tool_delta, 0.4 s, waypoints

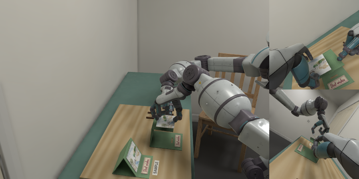R 167 634 1129, -13 84 -53, -19 -55 -82, 0, tips 45 96 117, 40 136 150, 8 50 80. L 136 561 952, 1 100 -1, 98 -1 -20, 39, tips 23 -18 143, 23 -100 143, 9 -55 80. Camera 719, 0 40 92, 100 1 0

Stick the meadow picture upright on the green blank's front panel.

R500500500500500500500t500500500i500499500m500500500 L527499508500500500485t500490498i502512498m500500500
